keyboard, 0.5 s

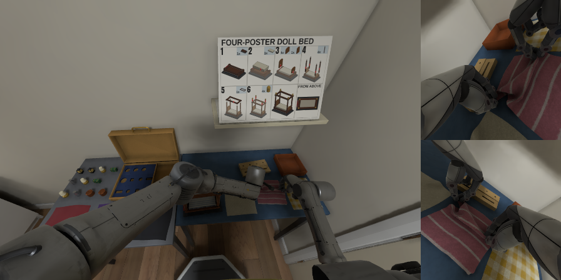R 404 759 363, -5 100 -2, -12 1 99, 0, tips 18 49 132, 25 60 136, 7 57 134, -11 47 60. L 259 769 419, -4 100 -2, -50 -4 -87, 1, tips 17 -42 134, 25 -58 135, 7 -59 135, -11 -43 72. Base. Head -4 45. Camera 785, 0 71 71, 100 0 0

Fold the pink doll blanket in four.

L> a2 w7 q2 z3 index 0 -1 1
